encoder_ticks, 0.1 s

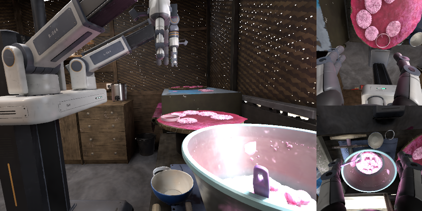R joints 16 113 124 0 -113 -106, 532 -309 1101, 0 0 -100, 0 100 0, 126, tips 0 -75 146, 12 74 147, -12 74 147. L joints 9 115 179 0 -114 81, 590 252 1139, 0 0 -100, 0 -100 0, 117, tips 0 68 146, 12 -66 147, -12 -66 147. Torso joints 624. Camera 548 -777 1036, -7 99 -15, 100 6 -4
2231,3334,124,2048,762,841,126,0,-75,146,12,74,147,-12,74,147,2146,3353,179,2047,745,2971,117,0,68,146,12,-66,147,-12,-66,147,624

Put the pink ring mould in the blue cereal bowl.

2231,3334,124,2048,762,841,126,0,-75,146,12,74,147,-12,74,147,2137,3344,169,2046,759,2967,101,0,59,146,12,-55,147,-12,-55,147,624
